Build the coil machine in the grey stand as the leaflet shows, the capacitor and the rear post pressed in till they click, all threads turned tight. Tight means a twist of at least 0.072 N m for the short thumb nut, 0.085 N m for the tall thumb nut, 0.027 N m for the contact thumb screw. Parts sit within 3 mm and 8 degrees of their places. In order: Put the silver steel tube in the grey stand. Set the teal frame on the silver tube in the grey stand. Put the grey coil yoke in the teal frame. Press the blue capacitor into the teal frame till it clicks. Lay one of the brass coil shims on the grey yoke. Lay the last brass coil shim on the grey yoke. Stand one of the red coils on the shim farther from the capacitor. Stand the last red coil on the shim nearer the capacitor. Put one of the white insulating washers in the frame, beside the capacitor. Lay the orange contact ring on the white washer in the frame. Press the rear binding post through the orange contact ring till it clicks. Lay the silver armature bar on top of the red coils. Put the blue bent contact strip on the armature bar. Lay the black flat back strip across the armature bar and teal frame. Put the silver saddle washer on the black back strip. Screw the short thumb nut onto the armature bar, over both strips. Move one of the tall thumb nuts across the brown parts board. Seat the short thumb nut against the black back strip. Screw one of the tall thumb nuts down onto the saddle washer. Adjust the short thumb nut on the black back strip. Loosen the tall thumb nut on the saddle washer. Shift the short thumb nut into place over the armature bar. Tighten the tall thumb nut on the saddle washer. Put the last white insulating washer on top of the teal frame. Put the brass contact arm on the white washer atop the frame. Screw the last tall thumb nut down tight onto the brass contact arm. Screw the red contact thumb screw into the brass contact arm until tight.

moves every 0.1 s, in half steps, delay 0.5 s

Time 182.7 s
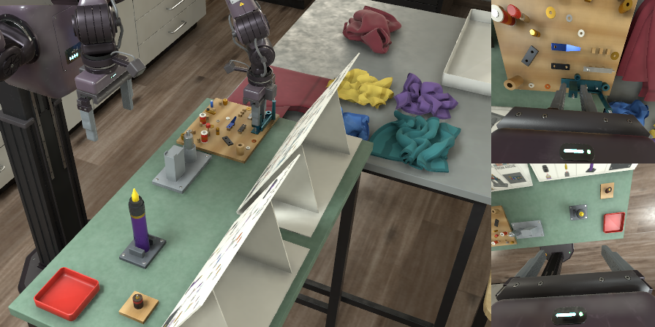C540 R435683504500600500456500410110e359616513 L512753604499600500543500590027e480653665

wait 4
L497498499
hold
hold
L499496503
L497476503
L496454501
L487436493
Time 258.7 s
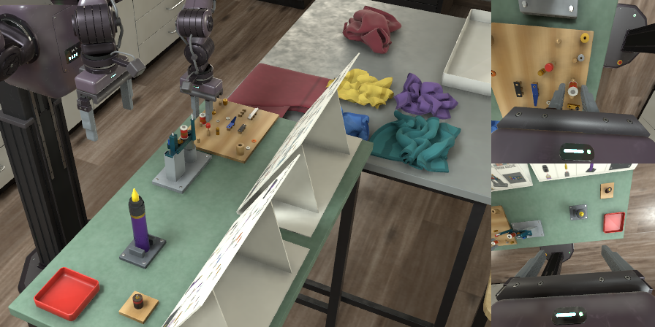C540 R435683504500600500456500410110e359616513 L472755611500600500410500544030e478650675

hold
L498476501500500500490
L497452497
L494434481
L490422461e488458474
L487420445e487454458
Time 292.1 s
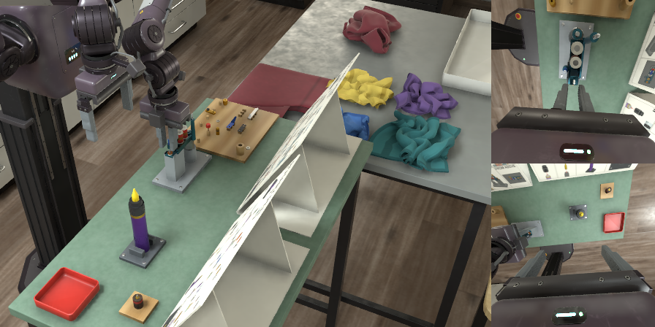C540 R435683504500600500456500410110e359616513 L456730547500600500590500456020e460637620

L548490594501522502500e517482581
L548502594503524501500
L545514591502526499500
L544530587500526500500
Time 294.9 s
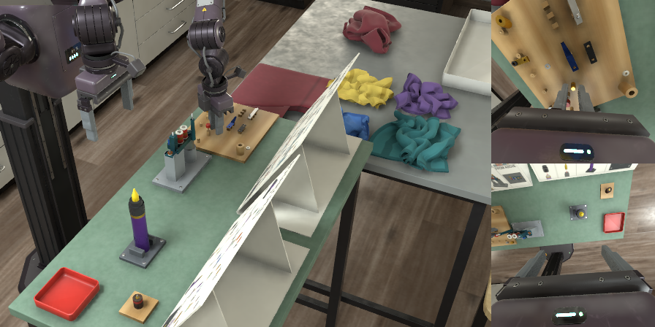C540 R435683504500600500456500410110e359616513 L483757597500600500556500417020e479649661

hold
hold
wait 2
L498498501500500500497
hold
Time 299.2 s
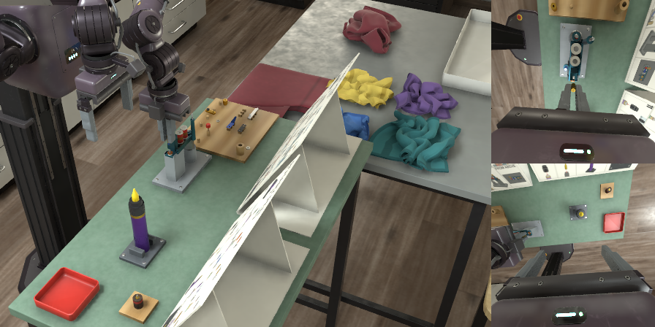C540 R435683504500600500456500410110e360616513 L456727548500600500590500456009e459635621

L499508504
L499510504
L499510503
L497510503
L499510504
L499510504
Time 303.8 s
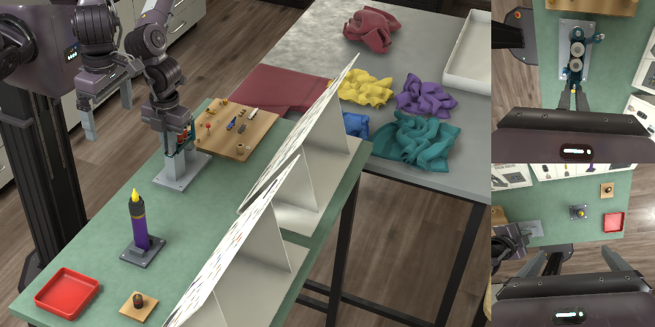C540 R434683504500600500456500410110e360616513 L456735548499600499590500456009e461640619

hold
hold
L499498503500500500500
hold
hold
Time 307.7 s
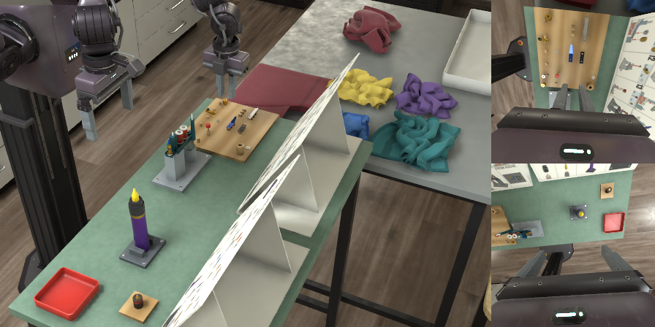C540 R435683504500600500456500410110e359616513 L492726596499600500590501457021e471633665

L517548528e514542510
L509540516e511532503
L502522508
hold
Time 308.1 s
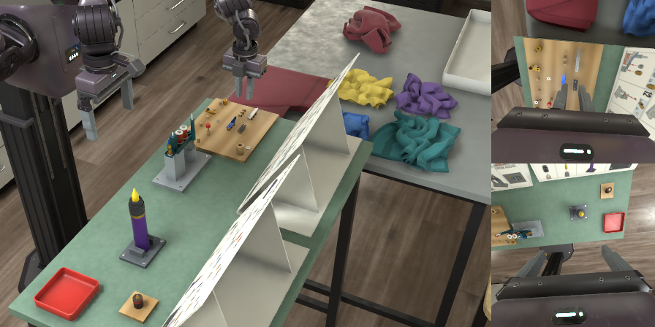C540 R435683504500600500456500410110e359616513 L504738612499600500590501457021e475643676

hold
hold
hold
hold
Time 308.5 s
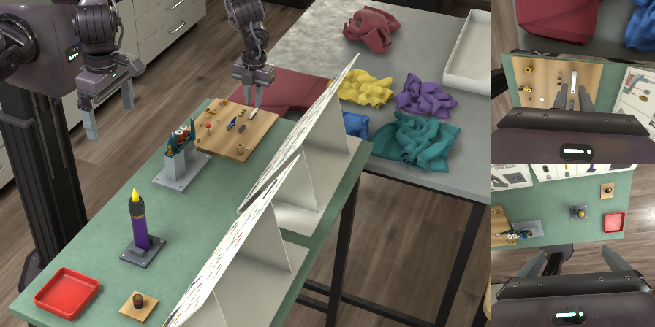C540 R435683504500600500456500410110e359616513 L509750619499600500590501457021e477651680

L497498499
L497498497
hold
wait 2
L499514503
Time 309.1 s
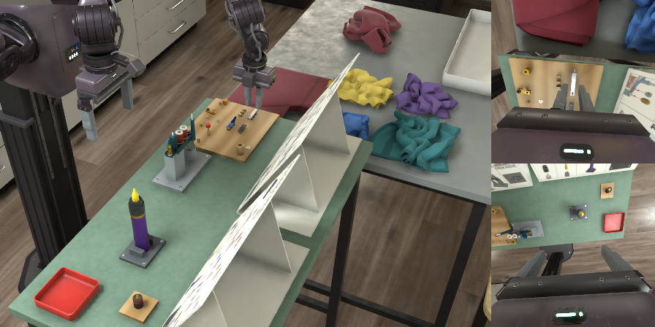C540 R435683504500600500456500410110e359615513 L509750619499600500590500457021e477652681

L501528502500502500500e508524493
L500530500e510530493
L498524501e508526498
L498512501
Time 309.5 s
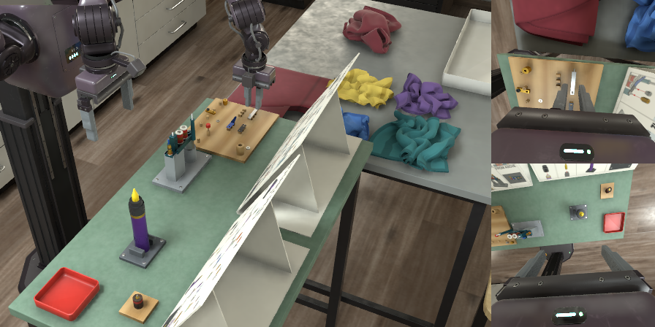C540 R435683504500600500456500410110e359615513 L509750619499600500590500457021e477652680

hold
hold
L496498501500500500486
hold
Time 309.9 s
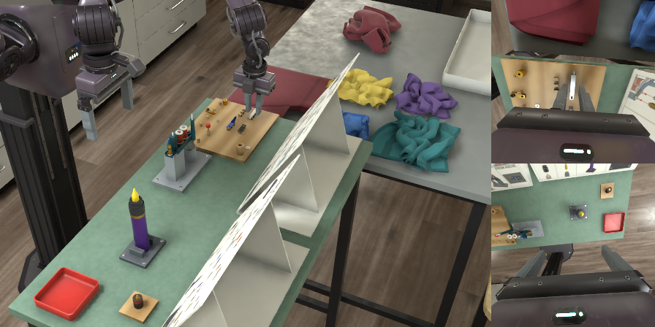C540 R435683504500600500456500410110e359616513 L509756619499600500590501456021e479656680

hold
hold
hold
hold
hold
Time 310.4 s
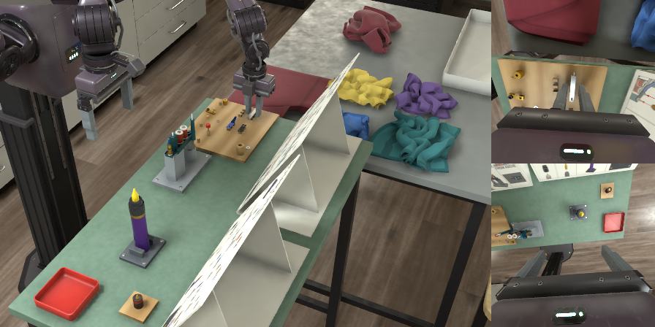C540 R435683504500600500456500410110e359616513 L509757619499600500590500456021e479657680

hold
L494478495
L488456487
L474442470
L461436456
L453432445
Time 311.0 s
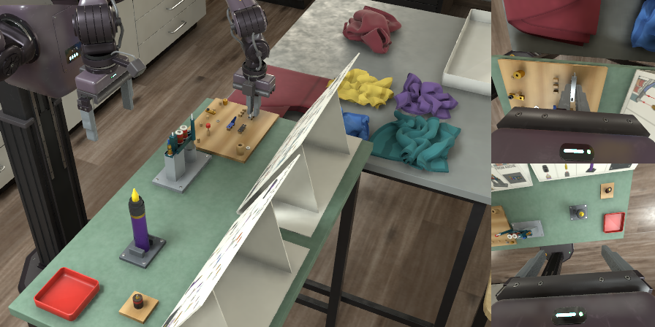C540 R435683504500600500456500410110e359616513 L509757619499600500590501456009e479657680

L450436440e494456456
L447438437e490448447
L444440436499500498500e484446444
L444444434e481450441
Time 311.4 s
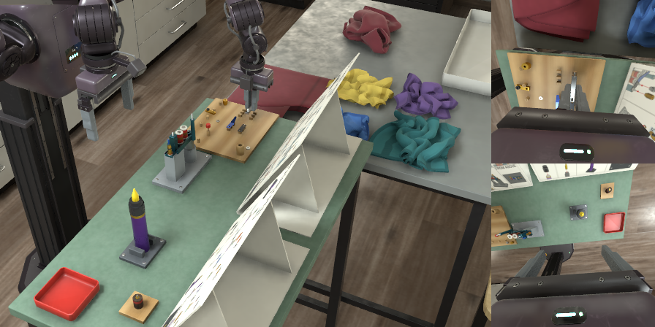C540 R435683504500600500456500410110e359616513 L506749616499600500590500456009e478654680

L444446434500500500500e481458439
L444450434e476456436
L444452434e474462437
L442456430e476472436
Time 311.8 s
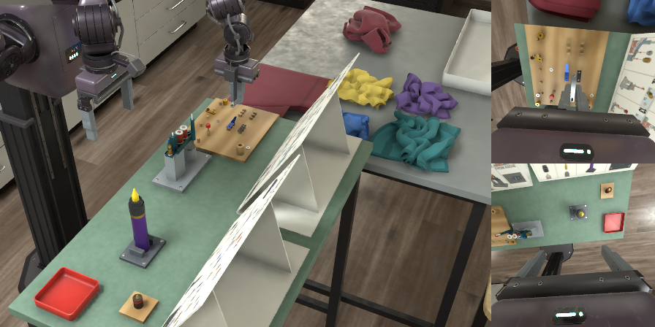C540 R435683504500600500456500410110e359616513 L496735602500600500590500456009e477645671

L440462431e466468433
L443470432e465474436
L445482438e474492439
L455504451e488506447
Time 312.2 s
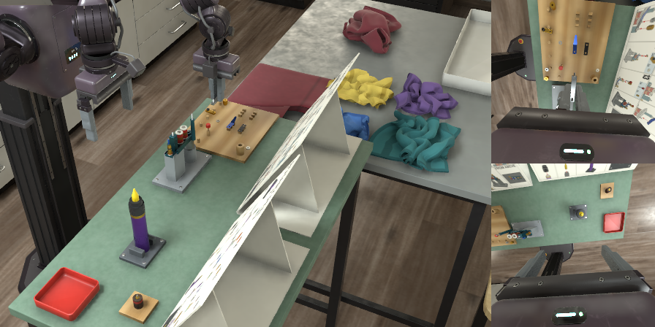C540 R435683504500600500456500410110e359616513 L483723587500600500590500456009e472634659

L471524467
L487542485498498501500
L495552497
L497546505
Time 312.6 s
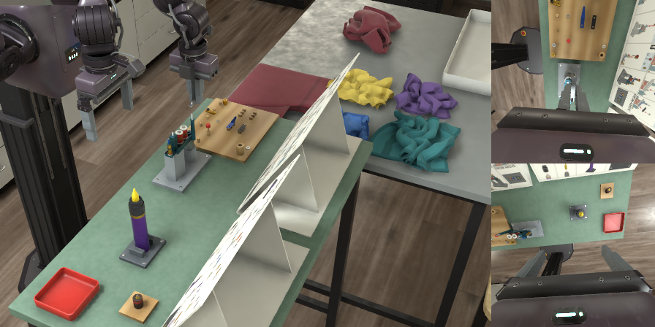C540 R435683504500600500456500410110e359616513 L470715571500600500590500456009e465627645

L499530504
L499514503
hold
hold
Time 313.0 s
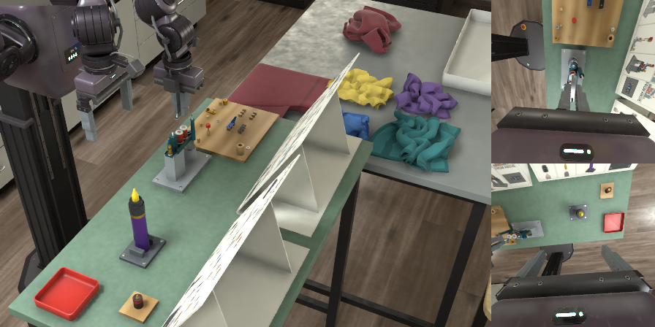C540 R435683504500600500456500410110e360616513 L463719563500600500590500457009e464629636

hold
hold
hold
L499498504
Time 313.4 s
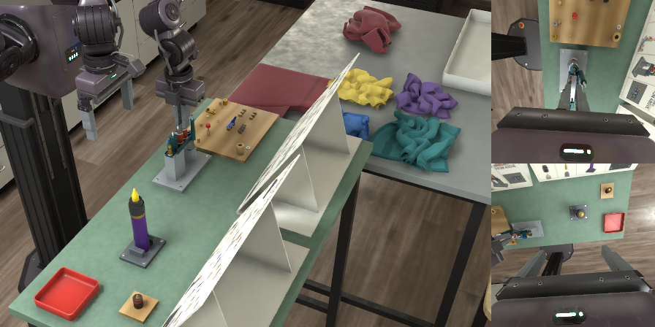C540 R435683504500600500456500410110e359616513 L463727563500600500590500457009e466633635

L500498506
hold
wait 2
L499502503
L497506503
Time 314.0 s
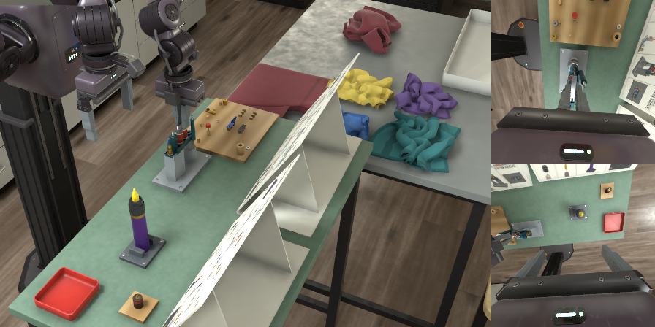C540 R435683504500600500456500410110e359616513 L463727563500600500590500457009e466633635

L497508503
L499506503
hold
hold
L499498503500500500507
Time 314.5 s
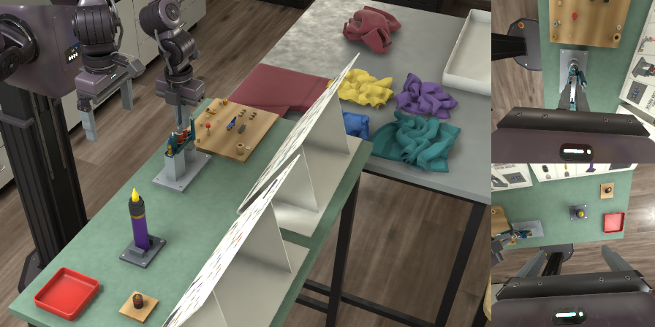C540 R435683504500600500456500410110e359616513 L464727563500600500590500457009e466633635

hold
hold
hold
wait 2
L499496503
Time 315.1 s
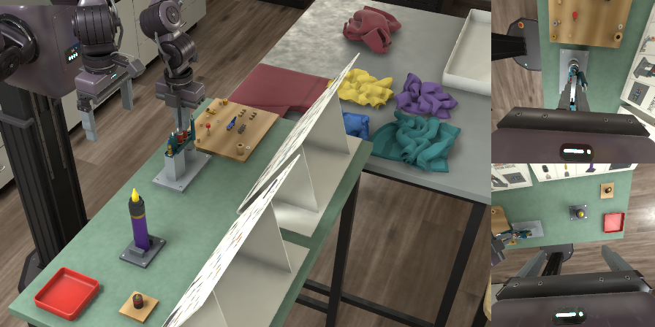C540 R435683504500600500456500410110e359616513 L463728563500600500590500457009e466634635

L499476503
L499454504
L500440506
L504438513500498500507
L519458534
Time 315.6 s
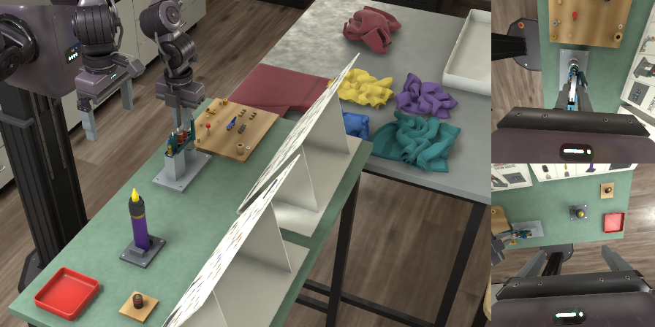C540 R435683504500600500456500410110e359616513 L463728563500600500590500457016e466634635

L534484554500500500500
L546510572
L552530578
L551544581e520516557
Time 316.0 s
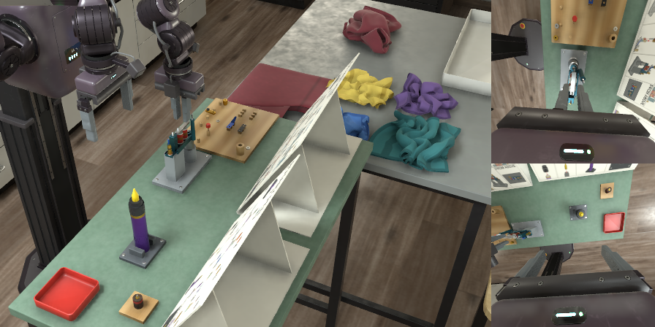C540 R435683504500600500456500410110e359616513 L464720563500600500590500457016e464630637

L547552577
L546556572
L544562568
L541568565
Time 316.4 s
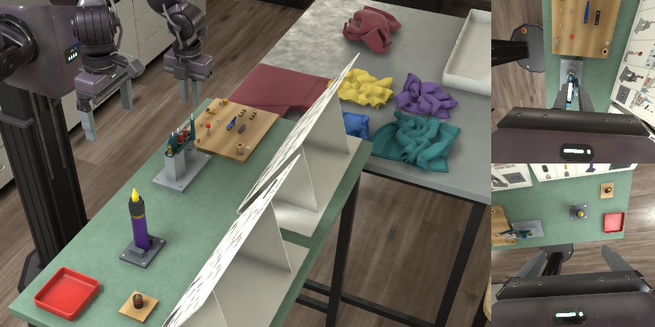C540 R435683504500600500456500410110e360616513 L469715571500600500590500457020e466628647

L538570559e527550538
L530568549e527556531
L522564537e524558522
L512552524e518546509
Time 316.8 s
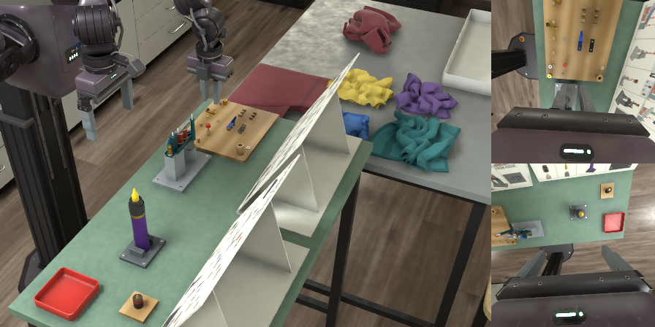C540 R435683504500600500456500410110e359616513 L480725588500600500590500457023e471632661

L504540511
L499522504
L498506501
hold
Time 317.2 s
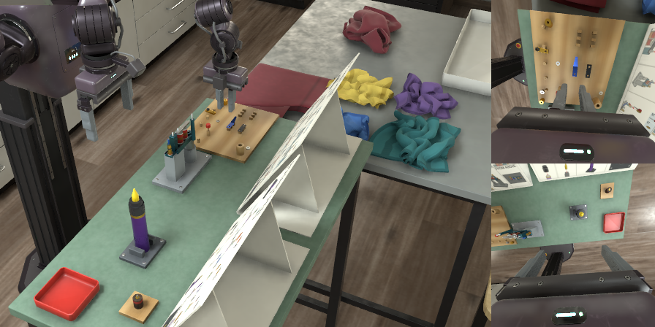C540 R435683504500600500456500410110e359616513 L490743603500600500590500457023e476642669

hold
hold
hold
L498498501
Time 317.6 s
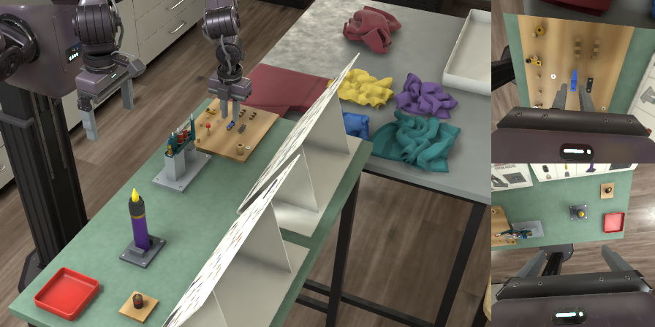C540 R435683504500600500456500410110e359616513 L492752606500600500590500457023e478649671

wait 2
L498512501
L500526500500502500500e510524491
L500528500e511530494
L499520503e508526498
L499510503
hold
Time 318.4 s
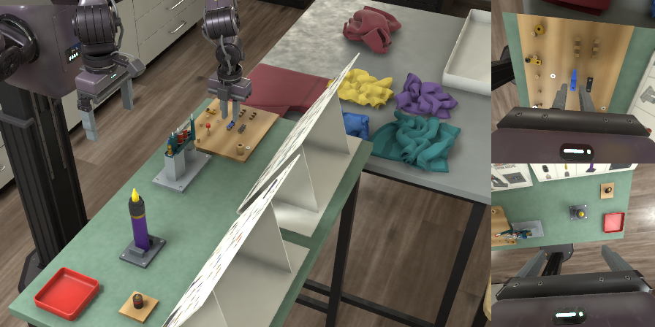C540 R435683504500600500456500410110e359616513 L492752606500600500590500457023e478649671

hold
L498500501500500500490
L498500501
hold
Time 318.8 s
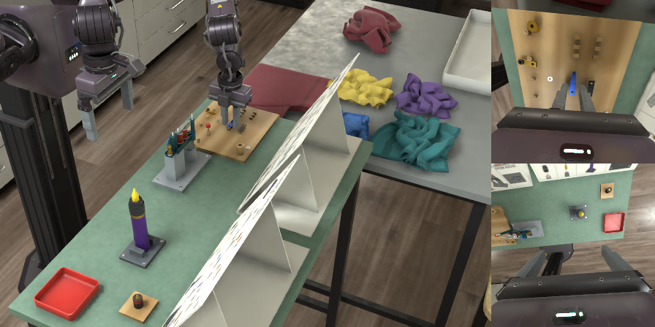C540 R435683504500600500456500410110e359616513 L493757605500600500590500457023e480654671

hold
L499498503500500500496
hold
hold
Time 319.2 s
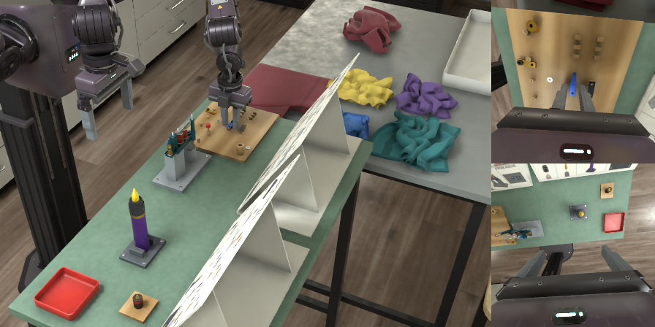C540 R435683504500600500456500410110e359616513 L493758605500600500590500457023e480655670

hold
L498478501499500498494
L496454499499500498494
L491430492500500500494
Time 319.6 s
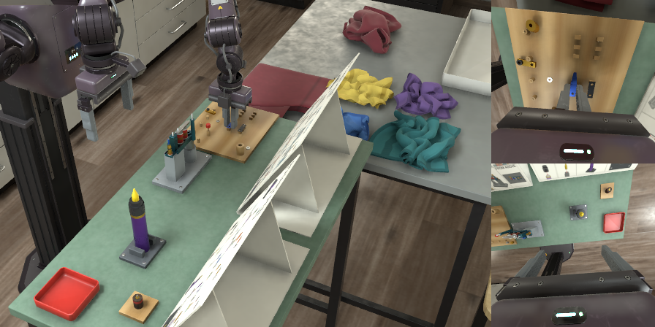C540 R435683504500600500456500410110e359616513 L493758605500600500590500457012e480655670

L486416483
L479412473
L471416461e484450469
L465424450e478440457
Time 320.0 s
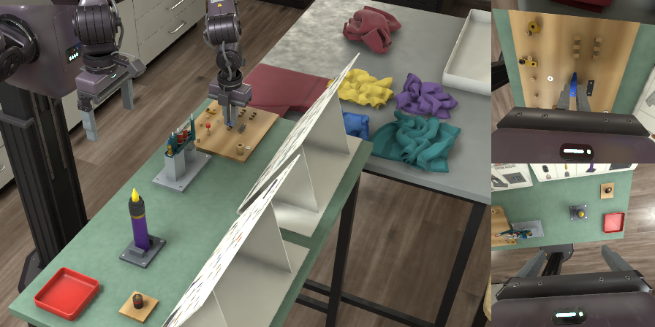C540 R435683504500600500456500410110e359616513 L493755605501600500590499457011e480654671

L461432443e477448448
L455440437500498500500e474452443
L452446433e474458439
L449454430e478472436
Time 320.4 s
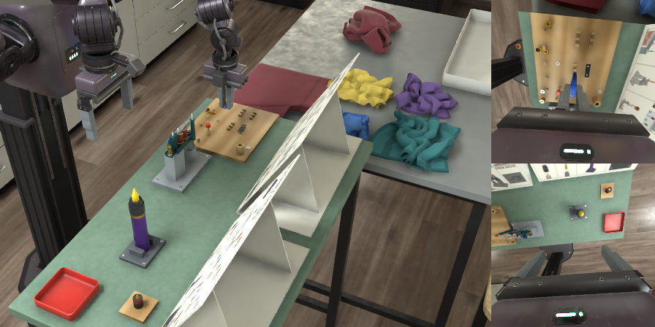C540 R435683504500600500456500410110e359616513 L490739602500600500590500457011e477646671

L447462426e472474431
L447472426e465474427
L448482428e469486428
L454498435e480502435
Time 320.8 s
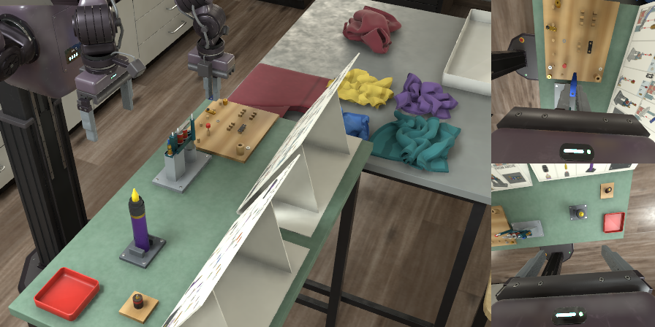C540 R435683504500600500456500410110e359616513 L480722587501600500590500457011e472634661

L463512449
L478528469
L490540488
L496538499
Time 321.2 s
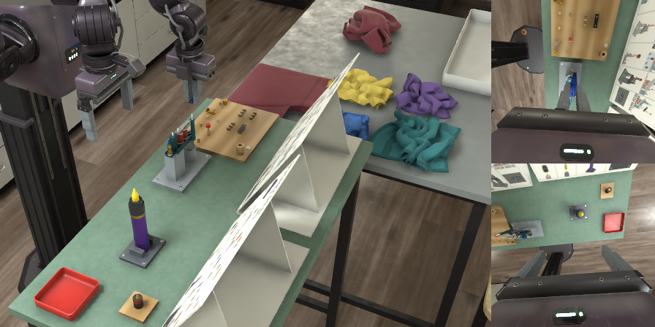C540 R435683504500600500456500410110e360616513 L469715570500600501590500457011e465627646

L497528503
L499514503
hold
hold
